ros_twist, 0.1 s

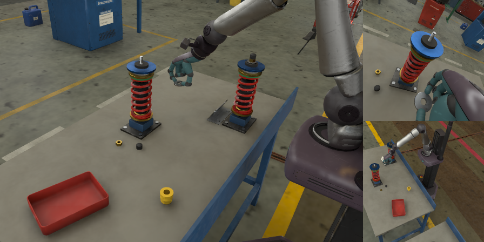R 591 -3 990, -4 17 -98, 97 -24 -8, 18, tips 17 24 107, 17 69 108, 6 45 63, -10 42 56, -22 41 51. Base. Camera 65 869 1502, 42 -72 -55, -84 -54 7

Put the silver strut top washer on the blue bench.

twist: {linear: {x: -0.009, y: 0.001, z: -0.243}, angular: {x: 0.00, y: 0.00, z: 0.00}}
gripper: {position: 0.003}
thumb: {thumb_x: 0.000, thumb_y: 0.000, thumb_z: 0.000}
index: {index_x: 0.000, index_y: 0.000, index_z: 0.000}
middle: {middle_x: 0.000, middle_y: 0.000, middle_z: 0.000}
ring: {ring_x: 0.000, ring_y: 0.000, ring_z: 0.000}
little: {little_x: 0.000, little_y: 0.000, little_z: 0.000}
cmd_vel: {linear: {x: 0.000, y: 0.000}, angular: {z: 0.00}}
